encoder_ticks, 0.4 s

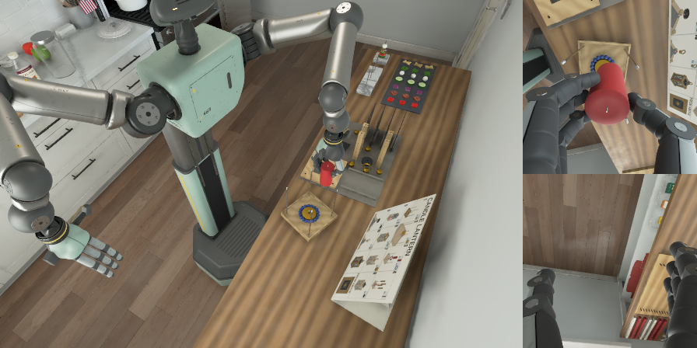R joints 40 139 -49 121 -71 31 67, 202 -594 423, 1 0 -100, 91 41 1, 126, tips 0 -75 145, 23 74 147, 0 74 147, -23 74 147. L joints 112 26 -114 105 -71 15 -24, 511 114 300, 1 0 -100, 98 -22 1, 40, tips 0 27 144, 23 -20 146, 0 -31 147, -23 -19 146. Torso joints 926. Base. Camera 792 -538 1188, -41 45 -80, 78 62 -6
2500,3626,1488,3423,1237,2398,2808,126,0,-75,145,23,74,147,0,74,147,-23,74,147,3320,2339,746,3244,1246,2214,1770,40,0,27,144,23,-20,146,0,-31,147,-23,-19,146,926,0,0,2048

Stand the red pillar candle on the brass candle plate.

2502,3626,1488,3426,1237,2396,2811,126,0,-75,145,23,74,147,0,74,147,-23,74,147,3348,2274,757,3280,1266,2236,1877,25,0,6,137,23,-12,144,0,-12,142,-23,-12,144,927,0,0,2048
